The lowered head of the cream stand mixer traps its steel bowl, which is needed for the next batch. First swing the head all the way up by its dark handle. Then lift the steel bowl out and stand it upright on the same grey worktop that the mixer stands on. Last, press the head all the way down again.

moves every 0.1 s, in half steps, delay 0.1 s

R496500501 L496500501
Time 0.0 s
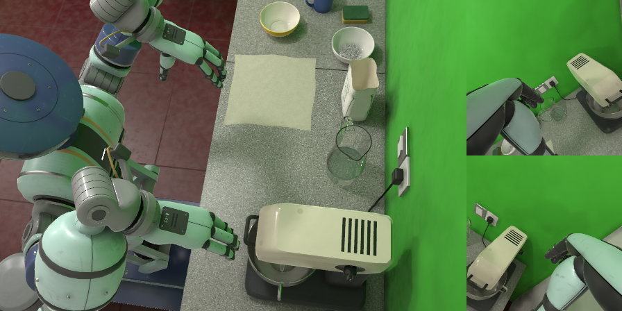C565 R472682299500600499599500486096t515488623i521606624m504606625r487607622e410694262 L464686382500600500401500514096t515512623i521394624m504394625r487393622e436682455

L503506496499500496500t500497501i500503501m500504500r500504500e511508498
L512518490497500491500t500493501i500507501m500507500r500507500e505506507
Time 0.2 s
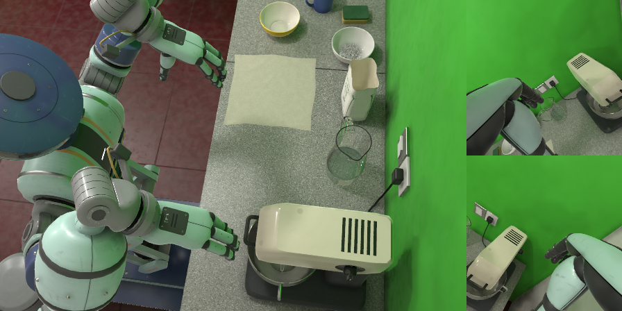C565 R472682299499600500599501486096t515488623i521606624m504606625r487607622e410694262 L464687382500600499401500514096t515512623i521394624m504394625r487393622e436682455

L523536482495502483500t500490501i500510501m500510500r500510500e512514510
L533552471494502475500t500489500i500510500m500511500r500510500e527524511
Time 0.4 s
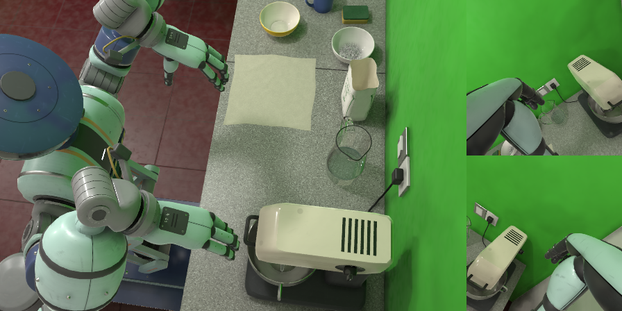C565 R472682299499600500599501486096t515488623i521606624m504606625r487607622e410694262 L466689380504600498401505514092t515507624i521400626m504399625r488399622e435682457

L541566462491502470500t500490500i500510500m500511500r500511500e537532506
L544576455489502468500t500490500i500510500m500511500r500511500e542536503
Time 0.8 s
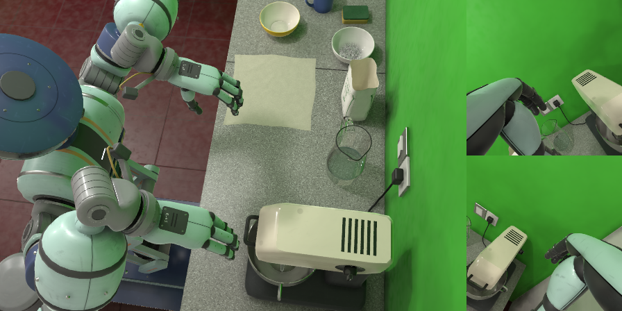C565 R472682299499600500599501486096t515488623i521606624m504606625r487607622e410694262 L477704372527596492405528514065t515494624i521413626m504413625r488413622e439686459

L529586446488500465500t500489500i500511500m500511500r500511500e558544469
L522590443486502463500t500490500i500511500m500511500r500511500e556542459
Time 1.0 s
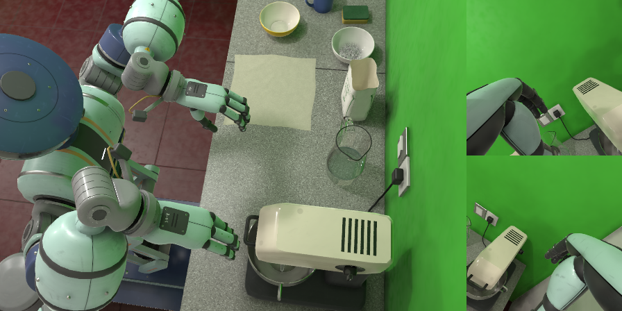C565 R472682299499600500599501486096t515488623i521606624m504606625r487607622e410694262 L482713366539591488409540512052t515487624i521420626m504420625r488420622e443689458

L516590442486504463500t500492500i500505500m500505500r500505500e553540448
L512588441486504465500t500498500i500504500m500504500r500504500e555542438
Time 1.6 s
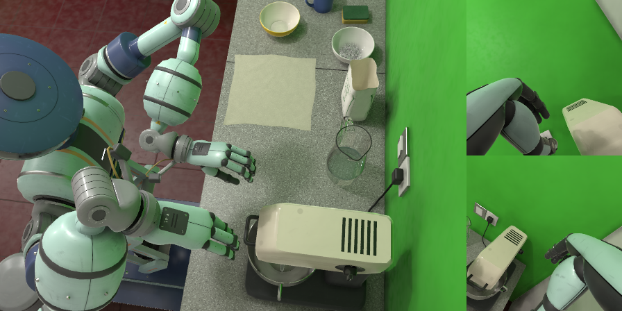C565 R472682299499600500599501486096t515488623i521606624m504606625r487607622e410694262 L488742347569567473432573507030t515476624i521431625m504430625r488429622e457699438

L489570468487516469500t500503501i500497501m500499501e535564447
L488566476487520469500e534568465
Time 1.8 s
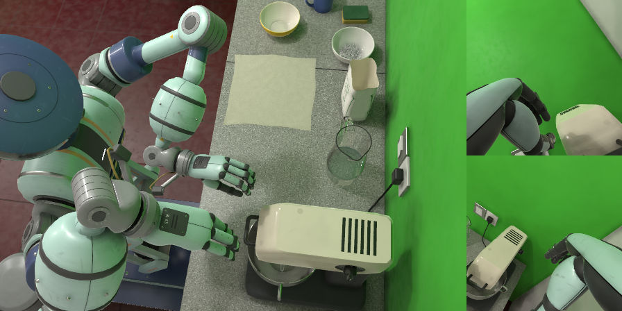C565 R472682299499600500599501486096t515488623i521606624m504606625r487607622e410695262 L487750343575557467441581506024t516471623i521434625m504432625r488429622e461705430

L488552486486520473500e534574490
L491544494488520478500i500499500e531578509
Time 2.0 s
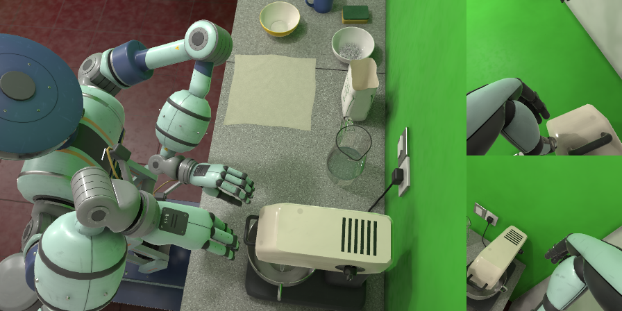C565 R472682299499600500599501486096t515488623i521606624m504606625r487607622e410694262 L487756340578547459451587506030t515476624i521431626m504430626r488429622e464711425

L494526499493514485500t500501500e521556518
L496508499497506491500e510528514
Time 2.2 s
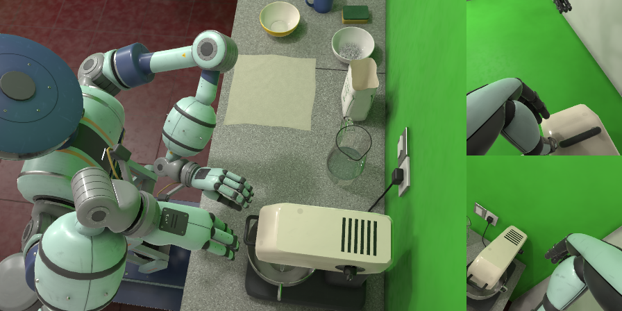C565 R472682299499600500599501486096t515488623i521606624m504606625r487607622e410694262 L486760339578540452458590506031t515476624i521430626m504430626r488429622e467719425

L496498499498502498500
hold
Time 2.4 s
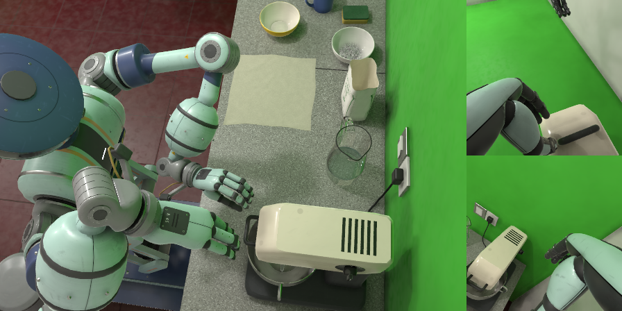C565 R472682299499600500599501486096t515488623i521606624m504606625r487607622e410694262 L486761339578538450460591506032t515477624i521430626m504430626r488429622e468722426

hold
hold
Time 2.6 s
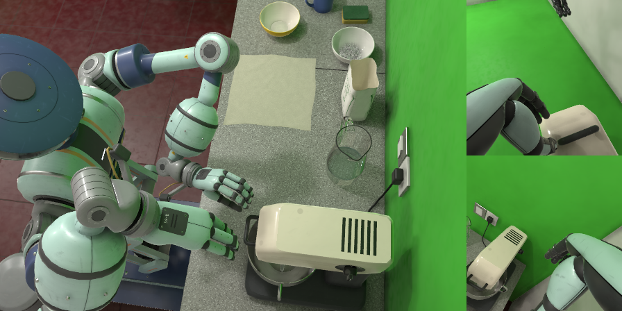C565 R472682299499600500599501486096t515488623i521606624m504606625r487607622e410695262 L486761339578538450460591506032t515477624i521430626m504430626r488429622e468722426

hold
L494496499
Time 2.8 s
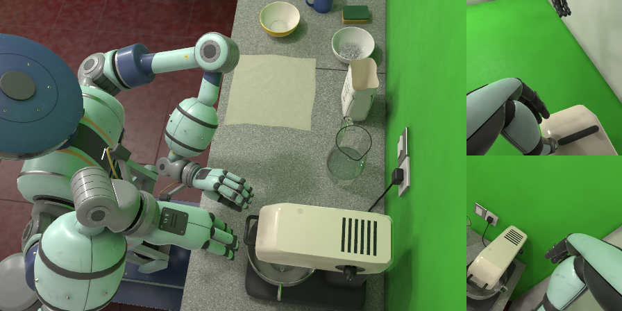C565 R472682299499600500599501486096t515488623i521606624m504606625r487607622e410694262 L486761339578538450459591506032t515477624i521430626m504430626r488429622e468722426

hold
hold
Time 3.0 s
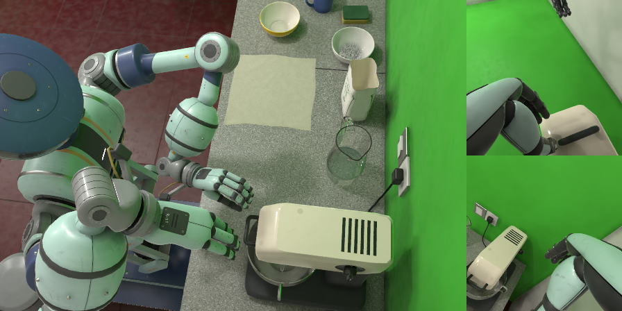C565 R472682299499600500599501486096t515488623i521606624m504606625r487607622e410694262 L486760339578538450459591506032t515477624i521430626m504430626r488429622e468722426

hold
hold
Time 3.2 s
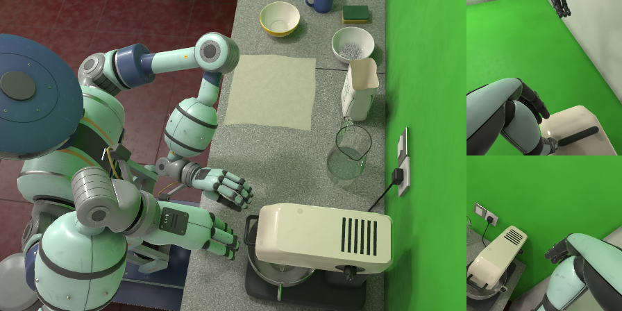C565 R472682299499600500599501486096t515488623i521606624m504606625r487607622e410694262 L486760339578538450459591506032t515477624i521430626m504430626r488429622e468722426

L494506485t500498500i500503500m500503500r500502500e508528499
L492512466t500496499m500502499r500504500e513552486
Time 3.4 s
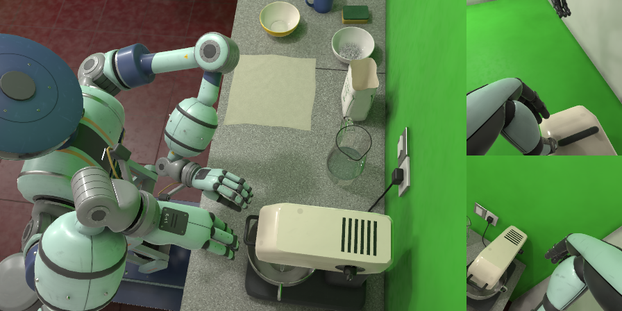C565 R472682299499600500599501486096t515488623i521606624m504606625r487607622e410694262 L486760339578538450460591506032t515477624i521430626m504430626r488429622e468722426

L492518452t501481495i500511497m500506498e517570485
L499520447t500498500i500502500m500502500e513578482
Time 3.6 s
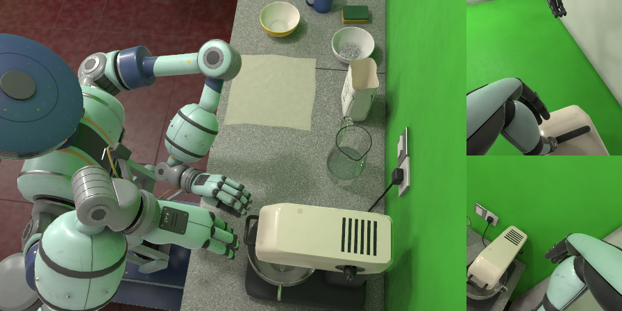C565 R472682299499600500599501486096t515488623i521606624m504606625r487607622e410694262 L485762335578538450459591506026t515474624i521433625m504432625r488432622e469726424

L508520455t501493499i500505499m500503500e511572494
L518516469t501485495i499510497m500506498r500506500e509562508
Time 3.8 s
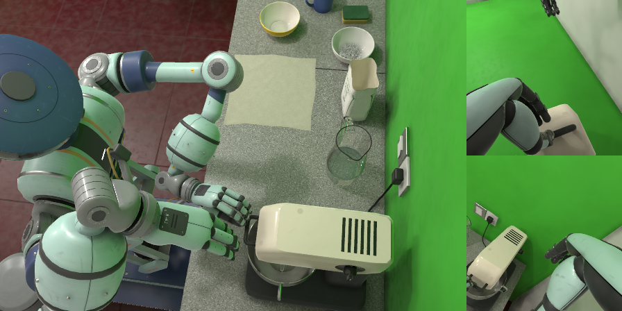C565 R472682299499600500599501486096t515488623i521606624m504606625r487607622e410695262 L486765329578538451459591506017t516467623i521437625m504434625r488433622e471734421

L520512479498502498500t499503501i500500501m500502500r500503500e506556513
L521510485t499509503i500500502m500503501r500505500e505546517
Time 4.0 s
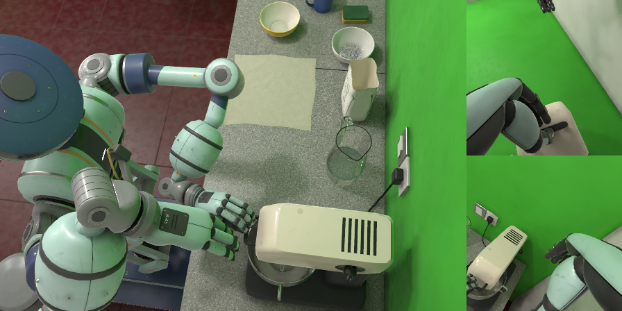C565 R472682299499600500599501486096t515488623i521606624m504606625r487607622e410695262 L488767326578538450459591506006t516461621i520443623m504438624r488436622e471741420

L520506491i501493502r500505500e502528513
L507502495t500504501m500504501r500505500e501514508
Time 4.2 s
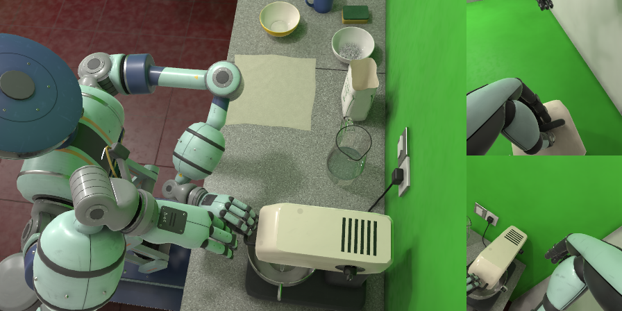C565 R472681299499600500599500486096t515488623i521606624m504606625r487607622e410695262 L490767324578537450460591506016t515469624i521439626m504438625r488440621e472745421

Li500497500m500505500r500503501
Lm500505500r500503501
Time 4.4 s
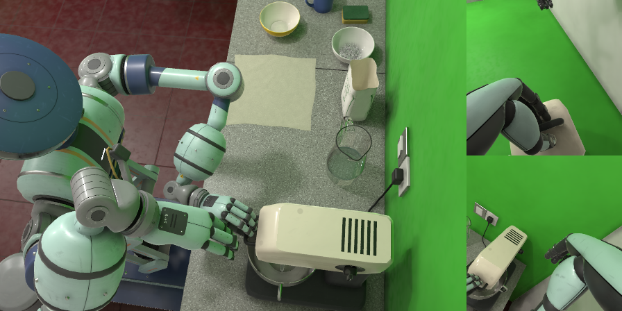C565 R472682299499600500599501486096t515488623i521606624m504606625r487607622e410695262 L490768324578537450460592506018t515471625i521436625m504440626r488443621e472746421

Lm500505500r500503501
Lm500505500r499504501
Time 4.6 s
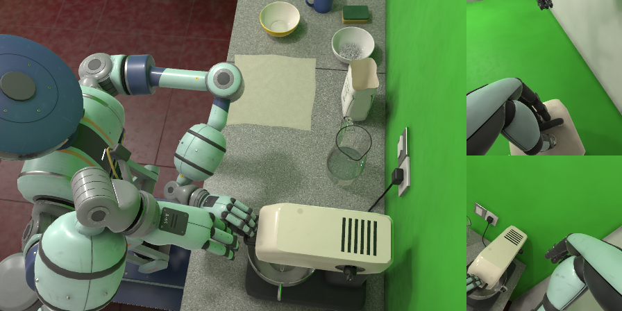C565 R472682299499600500599501486096t515488623i521606624m504606625r487607622e410695263 L490768324578537450460592506017t515472624i521436625m504444625r488446621e472747421

Lt500497500i500501500m500503500r499500500
Lt502479494i500511497m500504497
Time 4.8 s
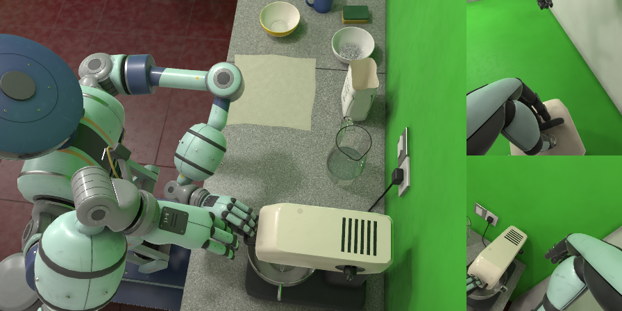C565 R472682299499600500599501486096t515488623i521606624m504606625r487607622e410695263 L491768324578537450460591506015t515471624i521436625m504447626r488448622e472747421

Lt504463484i499521492m501509494r500498500
Lt506458476i499525488m501512493r500500501
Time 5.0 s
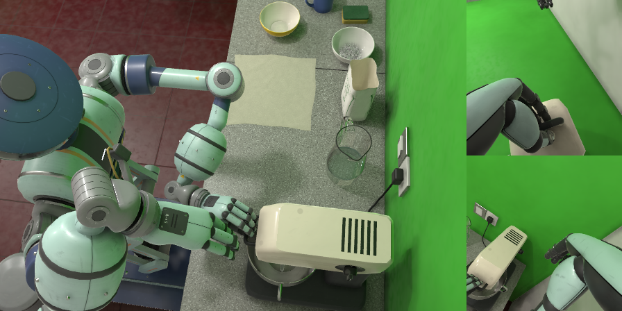C565 R472682299499600500599501486096t515488623i521606624m504606625r487607622e410695262 L491768324578537450460591506001t516461622i521442624m504449624r487448621e472747421

Lt504472485i499515494m500507497
Lt502479490i500512495m499504499r500500501
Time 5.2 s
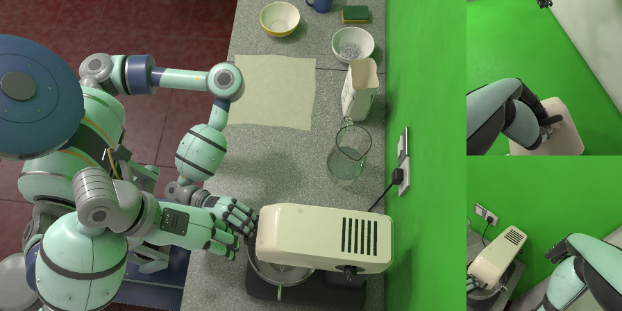C565 R472682299499600500599501486096t515488623i521606624m504606625r487607622e410695262 L491769324578538450460591506000t516456621i520446623m506453622r488450621e472747421

L496482501500500502500t503474485i500515493m499505497r501504498
L502466500501500506500t504470482i500518491m501506497r501505498
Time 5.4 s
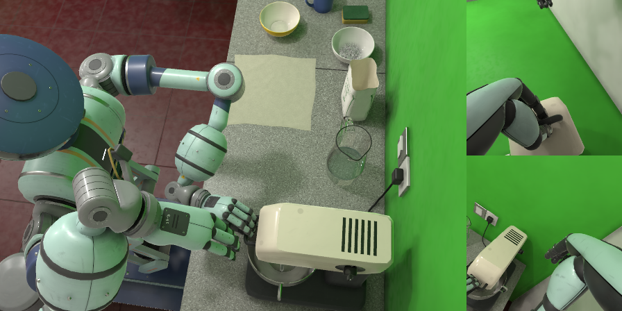C565 R472682299499600500599501486096t515488623i521606624m504606625r487607622e410695262 L491769324578538450460591506000t516457621i520446623m504454622r488450621e472747421

L511444498502500513500t505468480i500518491
L516424499503500517500t505466480i500519491m501507497r500501500e499454528
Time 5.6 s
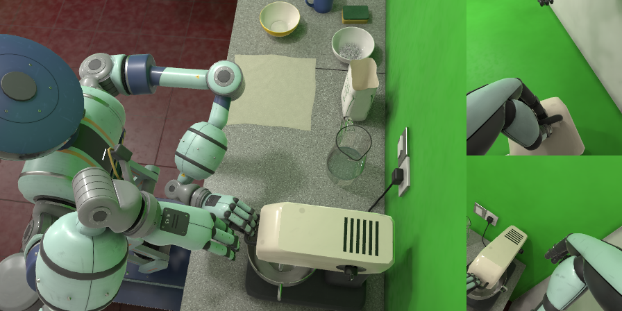C565 R472682299499600500599501486096t515488623i521606624m504606625r487607622e410695262 L492765324577541451457590506000t516456621i520448622m505455621r489453619e472746422

L521406497503502521500e497442532
L529402497504502525500t504467480e494444534
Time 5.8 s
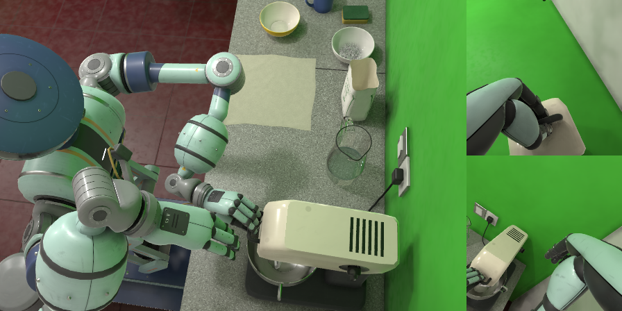C565 R472682299499600500599501486096t515488623i521606624m504606625r487607622e410694262 L495757323574547451450587507000t516455621i521447623m504457621r489454619e472741424

L537404496504500527500t505467480i498522489m501506497r500501500e492450525
L543402495504500525500e491452519
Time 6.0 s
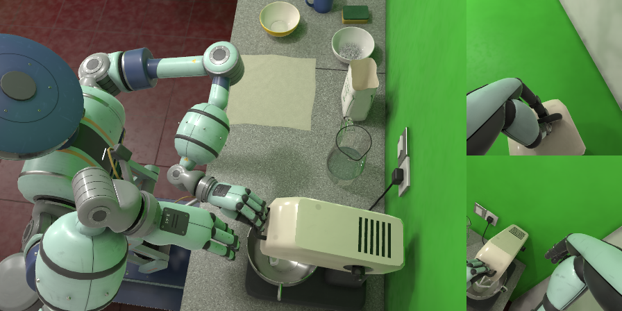C565 R472682299499600500599501486096t515488623i521606624m504606625r487607622e410694262 L499748323569554452442581509000t516454621i521447623m504458621r489454619e471734427

L548408494504500525500i498523488m501506497e490458510
L552414493502500525500t505467479m501507496e489462502
